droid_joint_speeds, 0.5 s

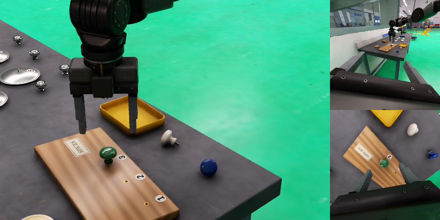R joints 60 28 11 23 -53 -86 -27, 645 -526 92, 0 0 -100, -77 64 0, 76. L joints 15 46 -45 124 -14 -2 -152, 442 82 206, 44 -89 -7, -87 -41 -26, 110. Torso joints 839. Camera 1110 162 586, -57 -66 -49, -75 66 0

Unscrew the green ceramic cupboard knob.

[-0.02, -0.04, -0.14, -0.21, 0.48, 0.26, -0.40, 0.54, 0.00, 0.00, 0.00, 0.00, 0.00, 0.00, 0.00, 0.00, 0.000]
